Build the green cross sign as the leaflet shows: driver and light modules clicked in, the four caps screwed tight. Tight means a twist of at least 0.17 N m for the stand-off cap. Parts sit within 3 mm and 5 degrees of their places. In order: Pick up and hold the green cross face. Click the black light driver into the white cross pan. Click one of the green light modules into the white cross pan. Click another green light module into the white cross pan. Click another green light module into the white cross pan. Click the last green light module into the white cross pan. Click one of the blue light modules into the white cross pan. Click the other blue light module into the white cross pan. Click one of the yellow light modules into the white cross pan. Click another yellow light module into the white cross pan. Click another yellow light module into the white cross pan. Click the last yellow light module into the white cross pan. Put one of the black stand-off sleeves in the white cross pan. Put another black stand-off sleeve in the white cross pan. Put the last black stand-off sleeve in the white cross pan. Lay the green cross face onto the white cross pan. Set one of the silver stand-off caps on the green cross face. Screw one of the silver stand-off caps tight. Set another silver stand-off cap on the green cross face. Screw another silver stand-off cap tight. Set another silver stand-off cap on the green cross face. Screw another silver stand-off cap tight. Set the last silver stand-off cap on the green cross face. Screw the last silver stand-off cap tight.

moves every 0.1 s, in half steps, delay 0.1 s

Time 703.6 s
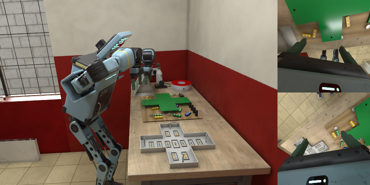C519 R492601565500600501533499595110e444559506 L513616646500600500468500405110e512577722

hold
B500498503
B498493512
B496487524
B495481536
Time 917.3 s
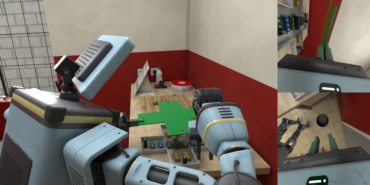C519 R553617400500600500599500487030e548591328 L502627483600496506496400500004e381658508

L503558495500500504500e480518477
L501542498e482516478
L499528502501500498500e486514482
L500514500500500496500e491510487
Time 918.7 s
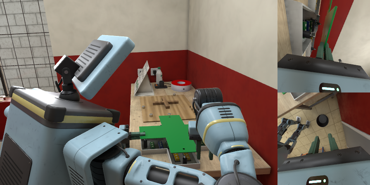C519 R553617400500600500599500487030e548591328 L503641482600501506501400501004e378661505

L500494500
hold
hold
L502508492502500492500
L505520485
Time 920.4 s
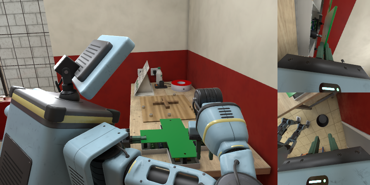C519 R553617400500600500599500487030e548591328 L504646481600502506502400500004e378664501

L501500498499500497500
L500502500
L499504502501502498500
L500506500
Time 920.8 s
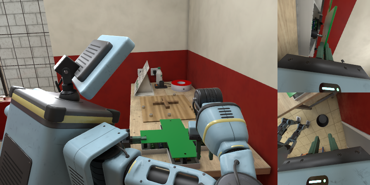C519 R553617400500600500599500487030e548591328 L504647481600502506502400500004e378664500

L500508500500500500500
L499508497
L498506499
hold
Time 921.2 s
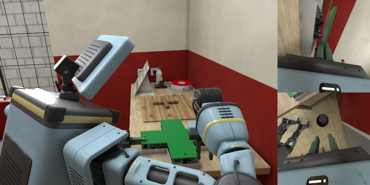C519 R553617400500600500599500487030e548591328 L504648480600501506501400500004e377665499

hold
L502498501501500503500
L502496501
hold
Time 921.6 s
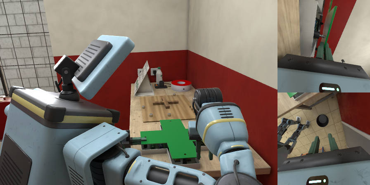C519 R553617400500600500599500487030e548591328 L504648481600502506502400500004e377664500

L502500501
hold
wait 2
L498488499
L496480498501500503500
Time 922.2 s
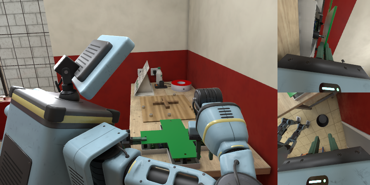C519 R553617400500600500599500487030e548591328 L504648481600502506502400500004e378664500

L496486498
L498498499
hold
L500500500
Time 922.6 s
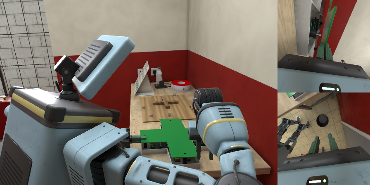C519 R553617400500600500599500487030e548591328 L504646480600503506503400500004e378663501

hold
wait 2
L498498499
L498498499501502498500
hold
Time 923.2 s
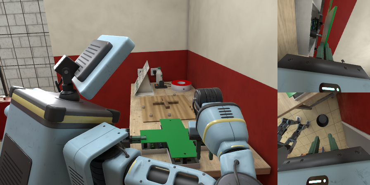C519 R553617400500600500599500487030e548591328 L504646480600503506503400500004e378663502

L500498500500500500500
L501496498
L502498496503498495500
L501500498
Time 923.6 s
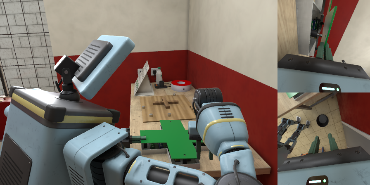C519 R553617400500600500599500487030e548591328 L504646480600505506505400501004e378663502

L500500500500500496500
L499504502
L498506499
L498506499501500498500e499496506
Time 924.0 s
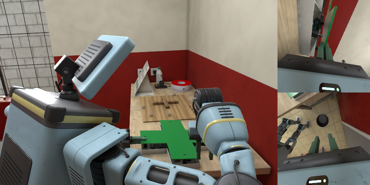C519 R553617400500600500599500487030e548591328 L504648480600504506504400501004e378664500

L500506500e502494510
Le499498502
hold
hold
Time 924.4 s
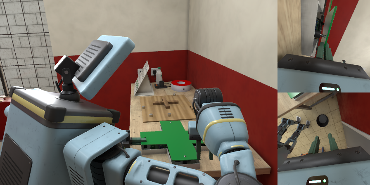C519 R553617400500600500599500487030e548591328 L504649480600504506504400500004e378663502

hold
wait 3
L500500500
hold
hold
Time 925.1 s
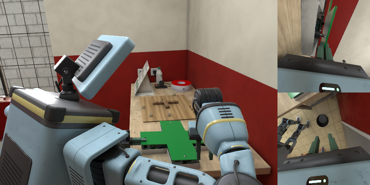C519 R553617400500600500599500487030e548591328 L504649480600504506504400500004e378663502

hold
L500500500499500502515
hold
hold
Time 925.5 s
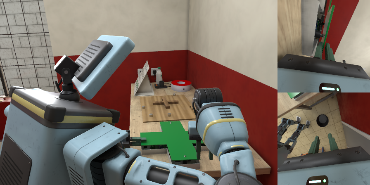C519 R553617400500600500599500487030e548591328 L504649480600505506505400501019e378663502

hold
L494500499
L481500498
L479498499
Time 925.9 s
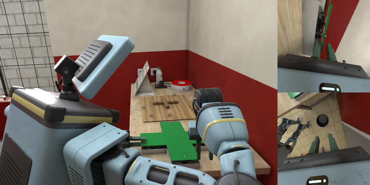C519 R553617400500600500599500487030e548591328 L502649480600505506505400501019e376663502

hold
L500500500
L506502501
L506500501
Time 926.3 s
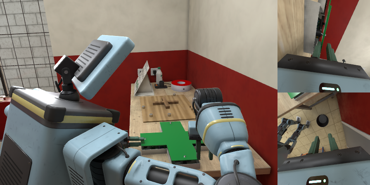C519 R553617400500600500599500487030e548591328 L501649480600505506505400501019e375663502

hold
hold
L498498499
hold
hold
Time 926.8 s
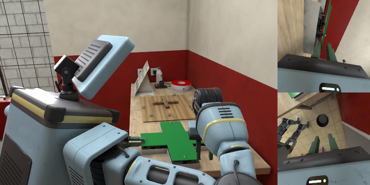C519 R553617400500600500599500487030e548591328 L501649480600505506505400501019e375663502

L500500500500500500511
hold
hold
hold
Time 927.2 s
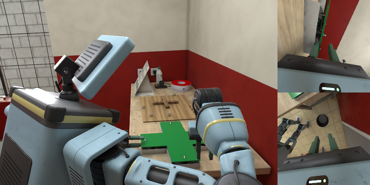C519 R553617400500600500599500487030e548591328 L502649480600505506505400501030e375663502

L494498499
L485498499
L472500498
L461500497
L459498498
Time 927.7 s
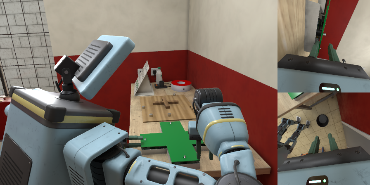C519 R553617400500600500599500487030e548591328 L498649480600505506505400501030e370663501

L465498499
L480502499
L493502501
hold
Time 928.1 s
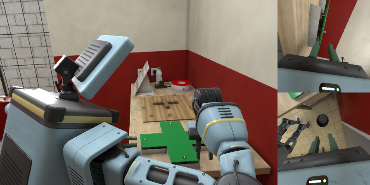C519 R553617400500600500599500487030e548591328 L491649479600505506505400501030e365662501

hold
L502486501501500498500
L506468501
L512448503500500496500
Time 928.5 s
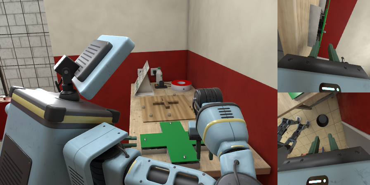C519 R553617400500600500599500487030e548591328 L492647480600504506504400500030e366661502

L513434504500500491500
L514416509502500487500e537484529
L514402513501500485500e544480534
L511394519501498480500e543482527
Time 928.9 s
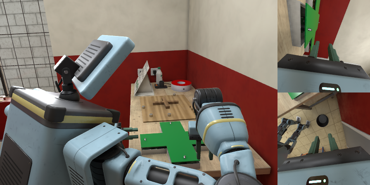C519 R553617400500600500599500487030e548591328 L494631481600497506497400500030e374658508

L508392521502496477500e541488517
L503390526502496472500e535492510
L497392530501494470500e531498504
L489394532502492468500e528502498
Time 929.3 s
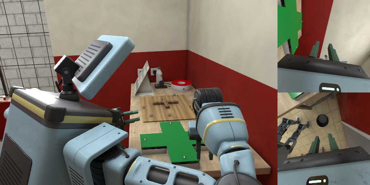C519 R553617400500600500599500487030e548591328 L496607486597479508479402498030e382656511

L483400536505490467500e523506493
L475406543505486467500e519508489
L467414546504482469500
L457420548506480469500
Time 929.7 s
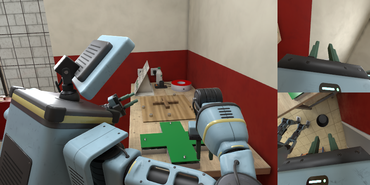C519 R553617400500600500599500487030e548591328 L491586495588456516457410493030e386657509

L452426550508480470500
L449430551508478470500e510514483
L447432550509476471500
L444438548510476474500
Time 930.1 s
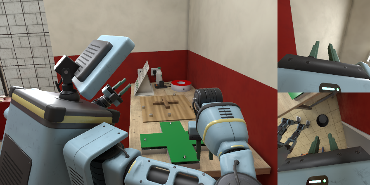C519 R553617400500600500599500487030e548591328 L480570506573437525440422480030e389660506

L441442545510476474500
L437448539510474474500
L435454533511474477500e522516473
L433460530513474477500e517514475
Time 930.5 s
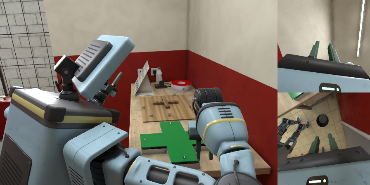C519 R553617400500600500599500487030e548591328 L467558515555423531433437462030e393663500

L430464526515472478500
L430466526514472480500
L429468524514472480500
L431470520516470481500
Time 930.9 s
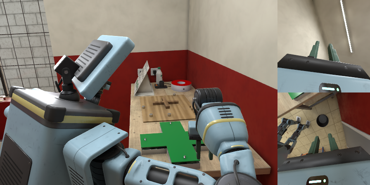C519 R553617400500600500599500487030e548591328 L452550521536412532434452442030e398666494

L431472518517470484500
L431476514516470485500
L432480512516470485500
L435484507517470488500
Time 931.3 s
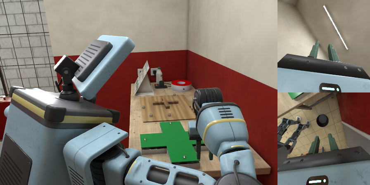C519 R553617400500600500599500487030e548591328 L437545524519406527445467423030e408667487

L438488504516468490500e565490462
L439492502516468490500e566484465
L444494502515470492500e555482478
L449494500514474493500
